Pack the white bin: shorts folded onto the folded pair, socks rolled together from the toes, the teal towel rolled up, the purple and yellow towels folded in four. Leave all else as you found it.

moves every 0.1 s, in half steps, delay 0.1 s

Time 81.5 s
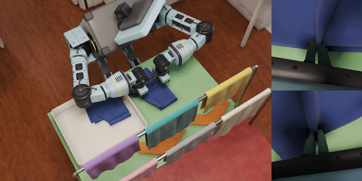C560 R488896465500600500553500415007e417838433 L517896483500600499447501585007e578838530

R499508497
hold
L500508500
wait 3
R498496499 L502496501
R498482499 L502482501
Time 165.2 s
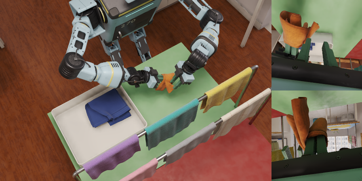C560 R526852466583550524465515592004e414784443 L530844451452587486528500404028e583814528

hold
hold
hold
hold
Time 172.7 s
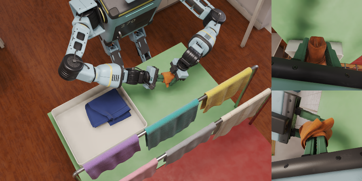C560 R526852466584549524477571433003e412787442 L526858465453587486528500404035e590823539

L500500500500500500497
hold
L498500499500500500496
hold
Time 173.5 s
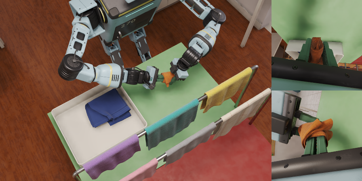C560 R526852466584549524477571433003e412786442 L526859465452587486528500404024e590824539

L498498499500500500496
hold
L498500499500500500496
hold
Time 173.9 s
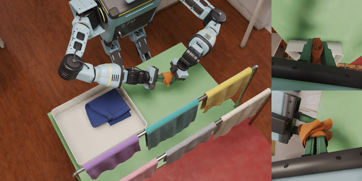C560 R526851466584549524477571433003e412786442 L526859465453587486528500404020e590824539

L498498499500500500496
hold
L499498497499500502496
hold
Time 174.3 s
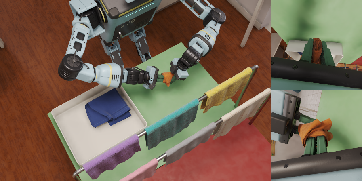C560 R525851466584549524477571433003e412786442 L526859466453587487528500404017e590824539

L498498499
hold
L498498499500500500496
hold
L496498498500500500506
hold
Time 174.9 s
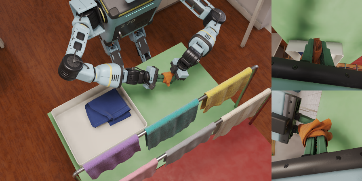C560 R525851466584549524477571433003e412786442 L526859466452587487528500404016e590824539

hold
R501502503500500500510
R503502503500500500506 L498498499
hold
R502500501 L498498499498500499506
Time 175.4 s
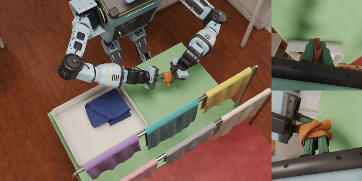C560 R526852466584549524477571433008e412786442 L526859466452587487528500404015e590824539

hold
hold
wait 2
R499500497
R497498497
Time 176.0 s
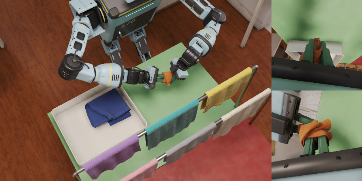C560 R525851466584549524477571433008e412786442 L526859466453587486528500404015e590824539

R495496498
R493494497
R493494497 L500500500502500501506
R490494498
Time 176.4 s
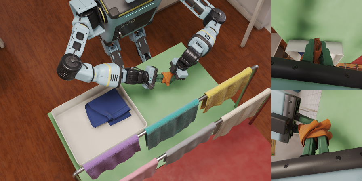C560 R524851465583549524477571433008e411786443 L526858465453587486528500404014e590824539

R488492497 L502502501500500500500
R488492497e477510503
R488492497e477514503 L502502501500500500506
R485492495e474508504
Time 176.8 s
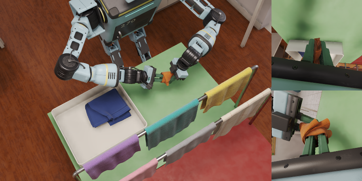C560 R522849464584550524477571433009e407787443 L526858466452587486528500404013e590823539

R486492498e474508504
R486490498e476508505
R484492497e478510505
R484490497e473512506
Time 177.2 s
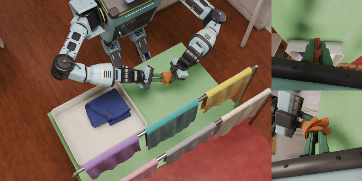C560 R519847464584550524477571433009e402788444 L526859466452587486528500404013e590824539

R484488497e471512507
R482490496e473514507
R480488495e472514509
R478490495e469516510
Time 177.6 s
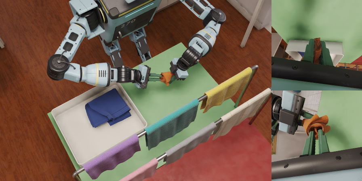C560 R515845463583550524477570433009e396791446 L526858466452587486528500404013e590824539

R478484495501498498500e466512511
R478488495e471512511
R481488494e471510511
R485490495
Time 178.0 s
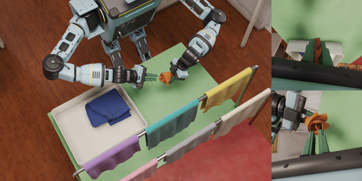C560 R510842461584549524478571433009e389794448 L526859466452587486528500404013e590824539

R490494498
hold
hold
hold
R492496494505504498505
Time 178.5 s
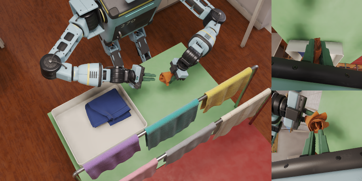C560 R508841461584549524478571433009e387795449 L526859466452587486528500404013e590824539

R482490487513510495507e467528516
R473482481519514491500e456542524
R468478474525518487504e451542531
R469472471528520486500e452536533
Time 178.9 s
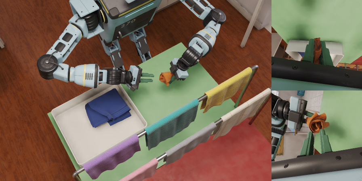C560 R504839458587544523476577441016e381800452 L526859466452587486528500404013e590824539

R473472472527520488504e460528530
R477470472527520488500e464518527
R481468474528520486505e471518524
R484464473526520485500e477516522
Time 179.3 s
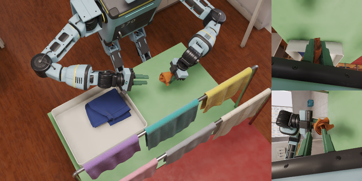C560 R498833452593532517476590463024e371806459 L526859466452587486528500404013e590824539

R486466476527520488504e480512520
R491464476528520486500
R495464478528520486505
R498462479527520488500
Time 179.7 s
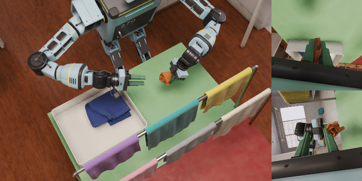C560 R495825446598519507482597486033e367808463 L526858466452587486528500404013e590823539

R500460480525520487505
R504464482528520486500
R505468485528520486505
R507472485527520488500
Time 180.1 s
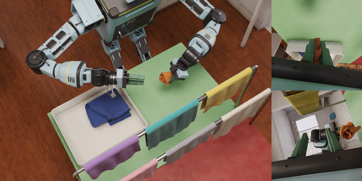C560 R495816442599509495491599510043e365807464 L526859466452587486528500404013e590824539

R507474485527520488505
R508476486526520485500
R508478486527522488506
R510478487527520488500
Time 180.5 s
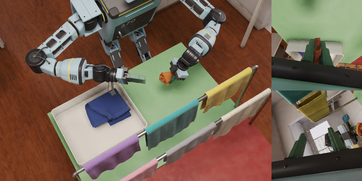C560 R496810438598502481504595531053e366803463 L526858466452587486528500404013e590824539

R511474485527520488505
R513476486527520488500
R513474486525520487506
R515474485527520488500
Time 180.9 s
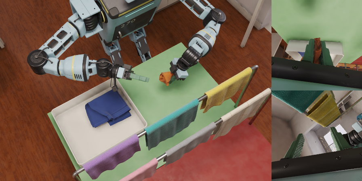C560 R499805435594499466518585549064e370801460 L526859466452587486528500404013e590824539

R518474484527522488505
R520474485527522488500
R519474487527520488505
R520472485525520487500
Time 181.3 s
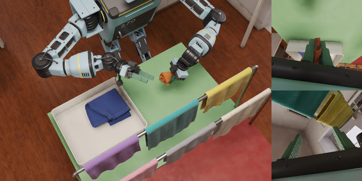C560 R503799432588499452535571561075e377800454 L526859466452587486528500404013e590824539

R522472486525520487506
R524472486527520488500
R524470485527520488505
R524472485527522488500
